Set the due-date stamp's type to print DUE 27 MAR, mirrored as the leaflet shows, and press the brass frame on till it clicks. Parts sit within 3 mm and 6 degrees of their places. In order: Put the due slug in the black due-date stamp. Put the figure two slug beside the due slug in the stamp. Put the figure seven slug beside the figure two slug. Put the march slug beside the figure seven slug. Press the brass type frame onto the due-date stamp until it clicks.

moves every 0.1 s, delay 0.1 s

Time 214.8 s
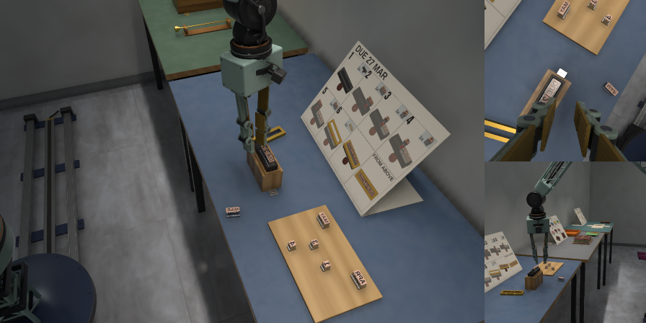C547 R504663418505599489435495424032e422493406

R479529458503470505500
R481531462503470505500
R484533467503471504500
R486531472503472503500
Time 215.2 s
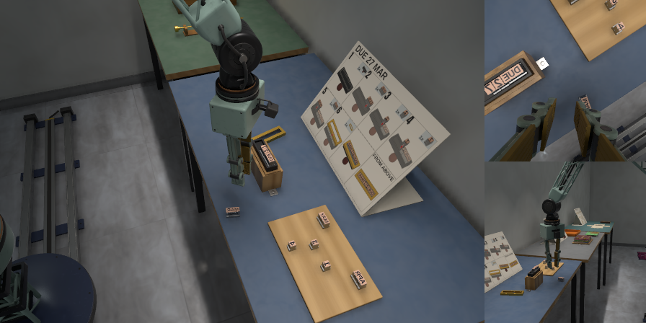C547 R496675401502600495474496404032e427496394

R490527479502475502500
R493521485502479502500
R496514492501486501500
R498509497501493500500
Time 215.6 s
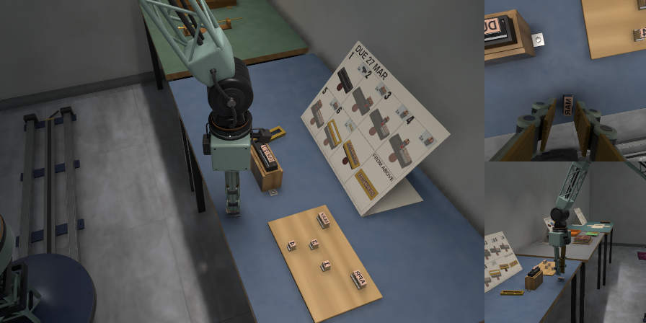C547 R492686393500600500509500400032e432500388

R499504500500498500500
hold
hold
hold
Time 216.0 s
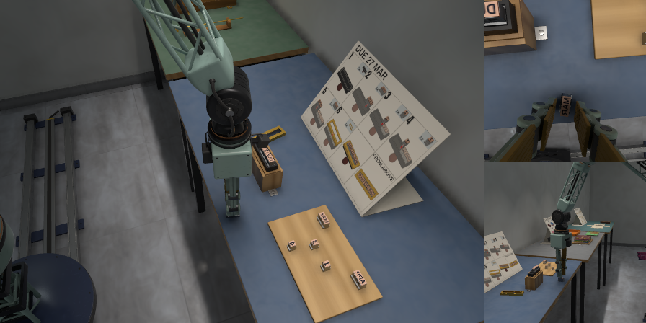C547 R492687393500600500511500401032e432501388

R500503500
R500507500
R500512500
R500513500
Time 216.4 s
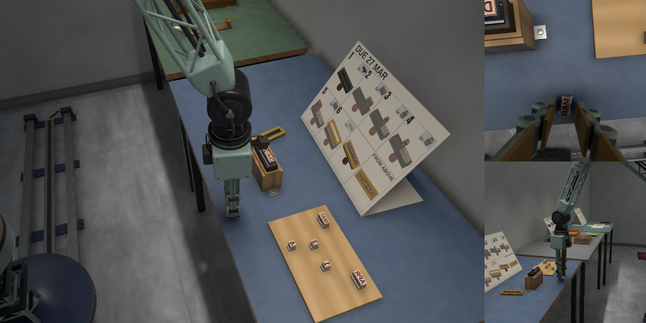C547 R492691393500600500511500401032e434503388

R500511500
R500507500
R500503500
hold
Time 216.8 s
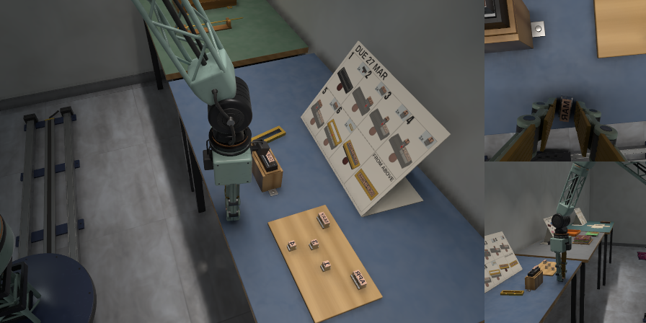C547 R492693393500600500511500401032e435505388

hold
R500500500500500500468
hold
hold
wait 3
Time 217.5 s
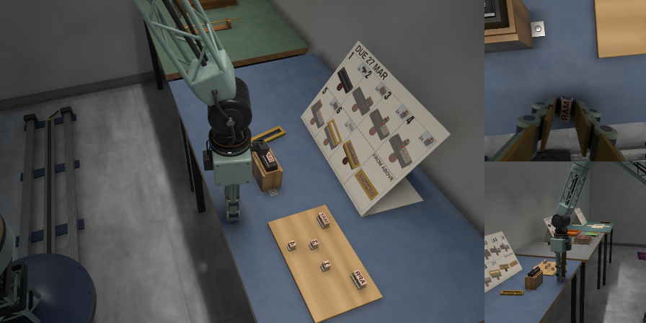C547 R492693393500600500511500401023e435505388

hold
hold
hold
hold
R500495500500501500500
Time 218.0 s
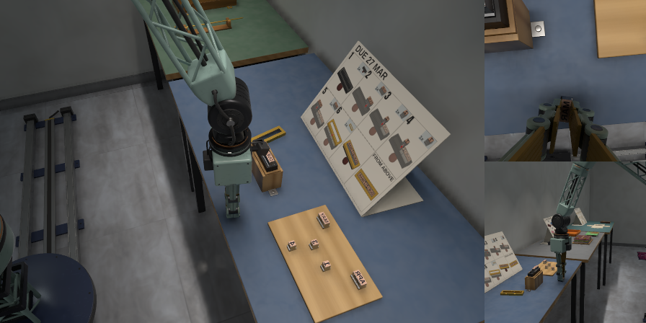C547 R492693393500600500511500401013e435505388

R501489502500504500500
R503478507500510500500
R506470514500517500500
R510462525500525501500
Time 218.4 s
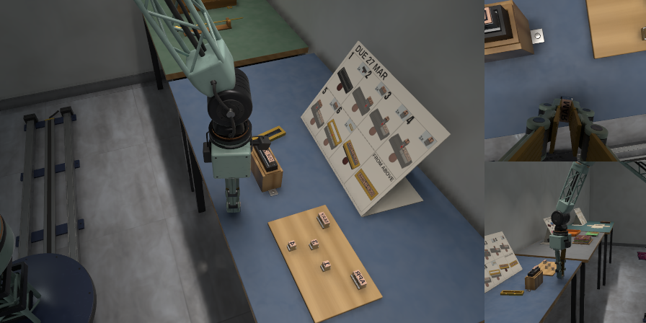C547 R493685395500600500497500400013e431500390

R515458535500531501500
R519459543500533501500
R521463547500534500500
R522469550501535500500
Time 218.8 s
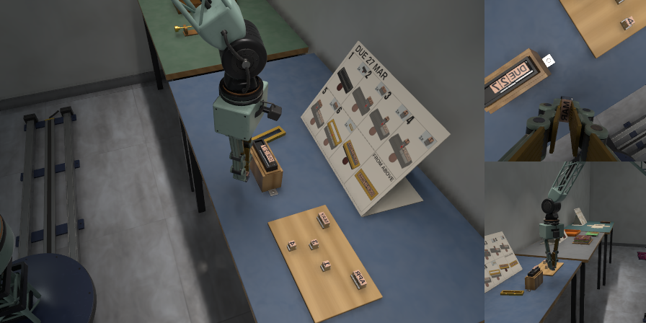C547 R500668412500600499452499412013e425494399

R523475551501535500500
R522484549501534500500
R519495544501532499500
R514507532501527499500
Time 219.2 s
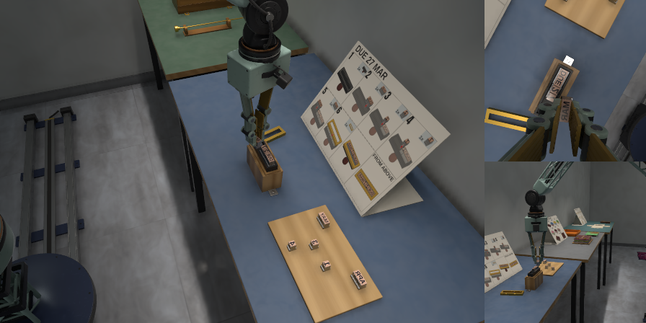C547 R509661432499600499416498446013e425497410

R508514519501522499500
R504514508502514499500
R502509502502507498500
R500503500
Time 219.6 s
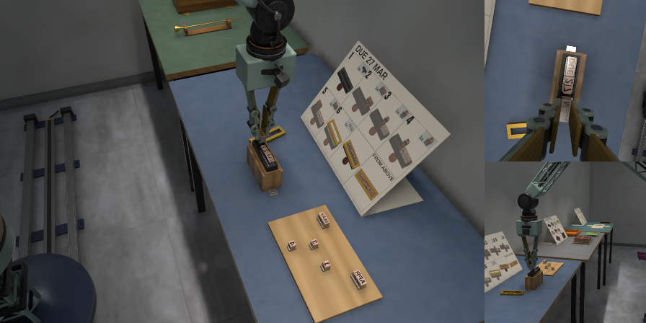C547 R511665437500600500406499467013e428501413

hold
hold
hold
hold
R500503499
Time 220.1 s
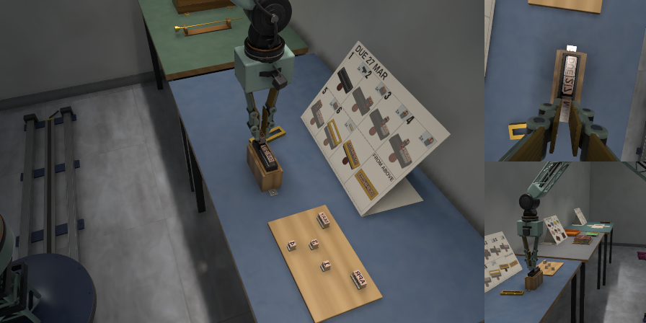C547 R511666437500600500406500467013e427501413

R500505499
R501506499
R500505500
R500506500
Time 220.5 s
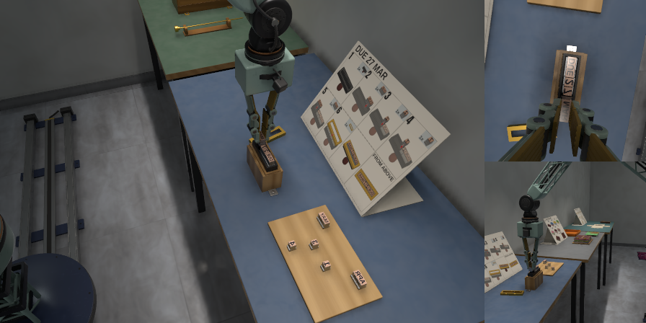C547 R511668437500600500406500467013e428502413

R500506500
R500506499
R500505499
R500506500
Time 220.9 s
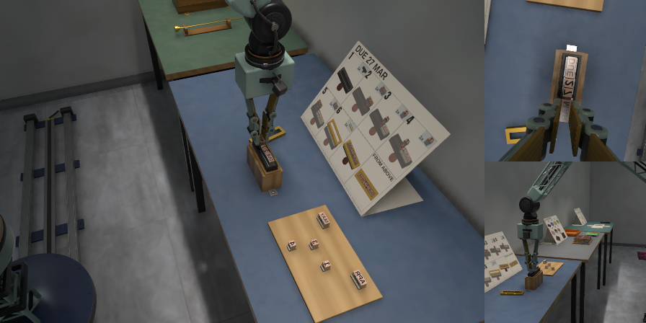C547 R511670436500600500406500467013e429503413

R500506500
R500505500
R500503500
R500502500500500500510
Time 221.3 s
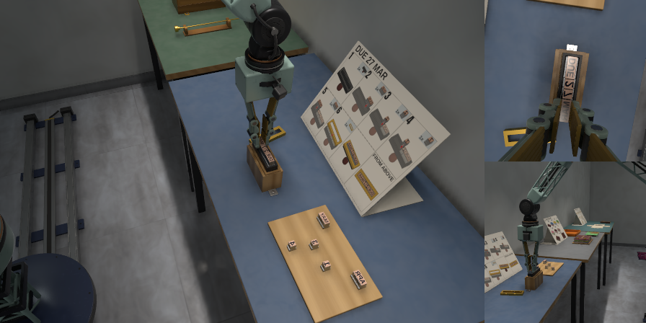C547 R511672436500600500406500467013e430504413

hold
hold
hold
hold
hold
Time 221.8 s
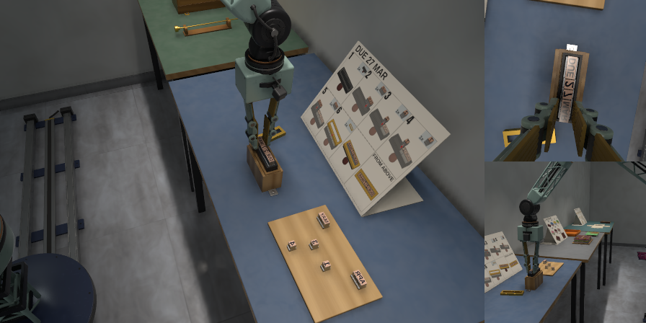C547 R511673436500600500406500467024e431505414

R500496500500500500525
R500491501500500500532
R502482506500499500500
R504478514500496500500
R507480528500486501500
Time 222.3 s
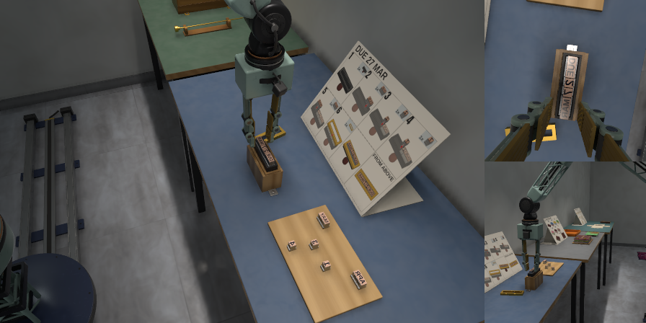C547 R512667438501600500406501466056e428502414

R511487541500474501500
R512500546500463500500
R511511546500456500500
R510522538500454499500
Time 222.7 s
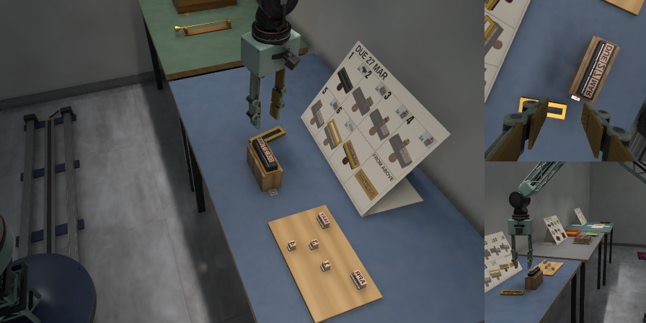C547 R516664454500600500428500431056e429508424

R508531528501455499500
R505535519501456499500
R504534511502457499500
R502531506502458499500
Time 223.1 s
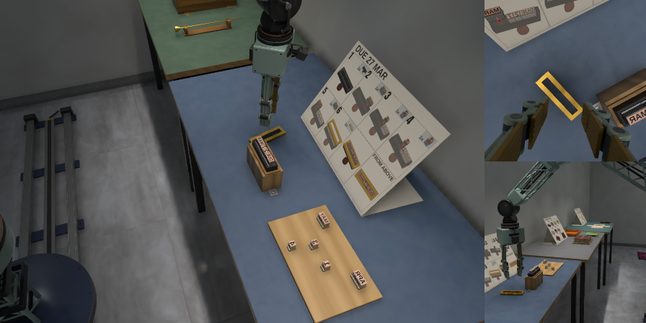C547 R519676465499600499485499401056e435519431

R501526501501459499500
R500523501501461499500
R500517500501468499500
R499510499501480499500
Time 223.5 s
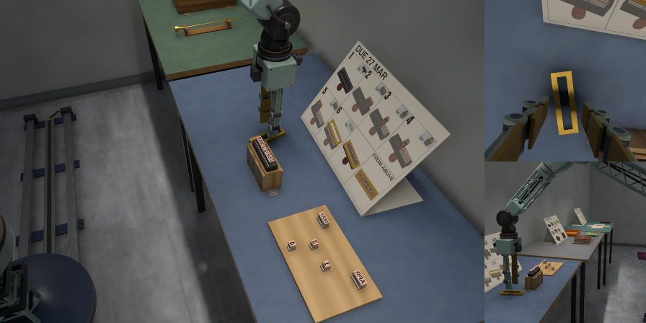C547 R519687466499600500542500409056e438525433

R500506500500491499500
R500502500500497500500
hold
hold
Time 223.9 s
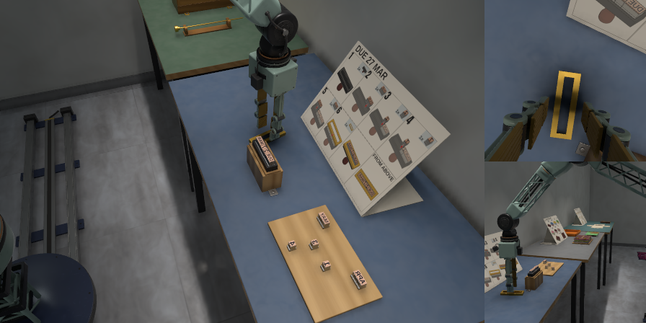C547 R519689466500600500554500416056e438525433

hold
R500504500
R500508500
R500512500
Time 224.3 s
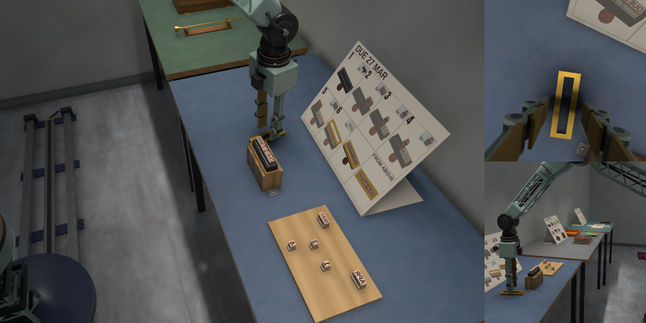C547 R519690466500600500554500416056e439526433

R500513500
R500511500
R500508500
hold
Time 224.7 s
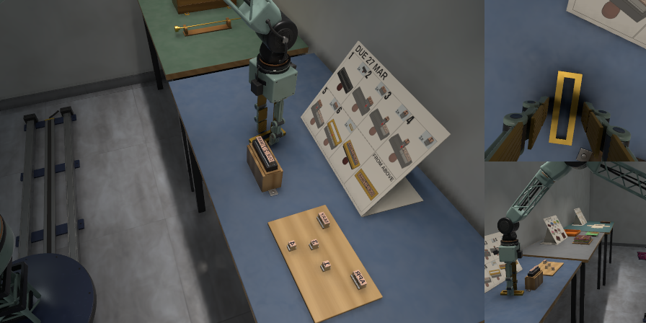C547 R519695466499600500554500416056e440529434

R500501500
hold
R500500500500500500460
R500500500500500500460
R500500500500500500460
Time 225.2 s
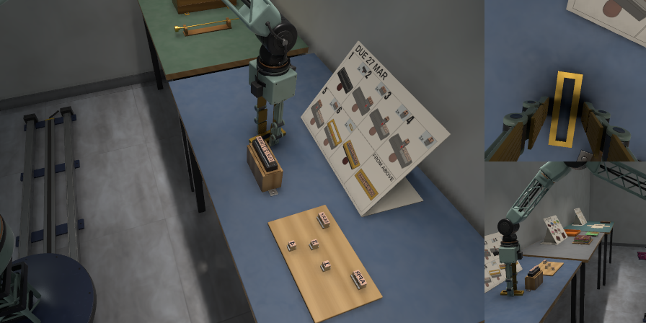C547 R519695466500600500554500416053e440529434

R500500500500500500460
R500500500500500500460
hold
hold
